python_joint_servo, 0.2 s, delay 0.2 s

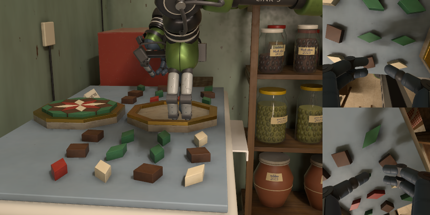R joints 20 18 67 40 -80 93, 571 -327 66, -1 0 -100, -48 -88 0, 24, tips 0 -21 130, 12 20 130, -12 20 130. L joints 13 -3 95 39 -100 81, 437 235 85, 0 0 -100, 0 -100 0, 28, tips 0 23 129, 12 -22 131, -12 -22 131. Torso joints 816. Base. Camera 373 928 273, 14 -96 -24, -99 -14 -2
right.servo_j([0.354, 0.306, 1.167, 0.701, -1.401, 1.625])
right.gripper.move(0.024)
right.move_thumb(0.000, -0.021, 0.130)
right.move_index(0.012, 0.020, 0.130)
right.move_middle(-0.012, 0.020, 0.130)
left.servo_j([0.235, -0.046, 1.660, 0.688, -1.753, 1.412])
left.gripper.move(0.028)
left.move_thumb(0.000, 0.023, 0.129)
left.move_index(0.012, -0.022, 0.131)
left.move_middle(-0.012, -0.022, 0.131)
torso.move(0.816)
base.move(0.000, 0.000, 0.000)

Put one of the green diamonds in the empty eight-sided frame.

right.servo_j([0.355, 0.430, 0.953, 0.686, -1.110, 1.832])
right.move_thumb(0.000, -0.022, 0.130)
right.move_index(0.012, 0.020, 0.131)
right.move_middle(-0.012, 0.020, 0.131)
left.move_thumb(0.000, 0.024, 0.130)
